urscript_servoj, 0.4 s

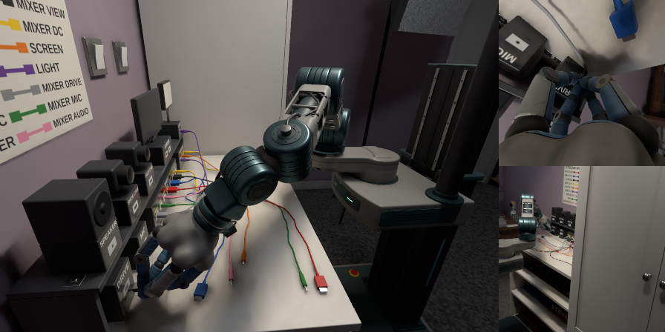R joints 6 -65 53 66 38 28 -56, 688 384 66, 66 4 -75, 3 100 8, 13, tips 0 -21 157, 7 0 158, 0 11 160, -6 0 157. Torso joints 542. Base. Camera 553 721 430, -10 -91 -40, -99 10 1
servoj([0.1095, -1.1342, 0.9296, 1.1469, 0.6621, 0.4946, -0.9797])
rq_move(235)
set_thumb([0.000, -0.021, 0.157])
set_index([0.007, 0.000, 0.158])
set_middle([0.000, 0.011, 0.160])
set_ring([-0.006, 0.000, 0.157])
set_torso([0.542])
set_base([0.000, 0.000, 0.0000])

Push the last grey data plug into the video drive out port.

servoj([0.0958, -1.0972, 0.9436, 1.1203, 0.6505, 0.4974, -0.9968])
rq_move(255)
set_thumb([0.000, -0.002, 0.148])
set_index([-0.021, 0.000, 0.138])
set_middle([0.000, -0.023, 0.137])
set_ring([0.021, 0.000, 0.138])
set_base([0.000, 0.000, -0.0003])
